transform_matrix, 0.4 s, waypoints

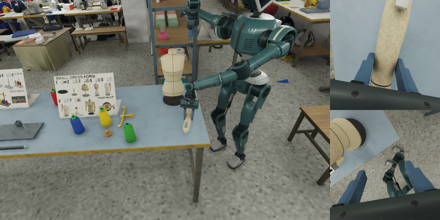R 301 -284 427, 2 -3 -100, -79 -62 0, 70. L 577 66 57, 27 26 -93, 70 -71 0, 37. Base. Camera 1162 817 906, -37 -68 -63, -85 52 -5
right matrix: 0.619 -0.785 0.022 0.301 -0.785 -0.619 -0.028 -0.284 0.036 0.000 -0.999 0.427; gripper: 0.070
left matrix: 0.659 0.703 0.266 0.577 0.652 -0.711 0.263 0.066 0.374 0.000 -0.927 0.057; gripper: 0.037
base: 0.000 0.000 0.000

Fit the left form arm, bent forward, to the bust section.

right matrix: 0.793 -0.601 0.099 0.315 -0.597 -0.799 -0.071 -0.269 0.122 -0.003 -0.993 0.437
left matrix: 0.324 0.932 0.161 0.541 0.823 -0.361 0.438 0.065 0.466 -0.009 -0.885 0.095; gripper: 0.027
